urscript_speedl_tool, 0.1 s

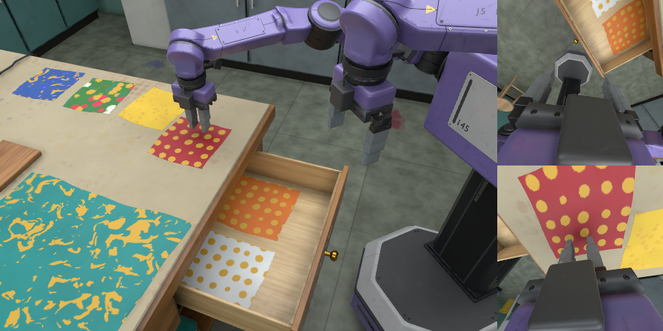R -153 617 771, 0 100 0, -90 0 43, 26. L 158 438 496, 0 100 0, -39 0 92, 94. Camera 1510, -3 71 71, 100 4 0

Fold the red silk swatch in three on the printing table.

speedl(in_tool([0.001, 0.001, 0.020, 0.00, 0.00, 0.00]), a=5) # right
rq_move(186) # right
speedl(in_tool([0.000, 0.000, 0.000, 0.00, 0.00, 0.00]), a=5) # left
rq_move(0) # left
